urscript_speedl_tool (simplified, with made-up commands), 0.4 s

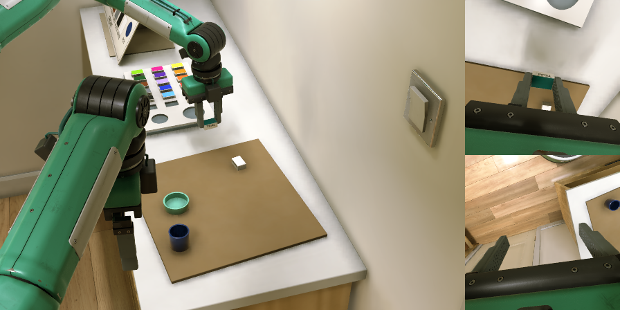R -150 646 651, 0 100 0, -13 0 99, 110. L -63 895 1273, 1 100 0, 91 -1 41, 33. Camera 974, -1 62 79, 100 1 0

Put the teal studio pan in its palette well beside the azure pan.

right: speedl(in_tool([0.000, 0.000, 0.000, 0.00, 0.00, 0.00]), a=5)
right: rq_move(0)
left: speedl(in_tool([0.280, -0.045, 0.003, 0.00, 0.00, 0.18]), a=5)
left: rq_move(197)
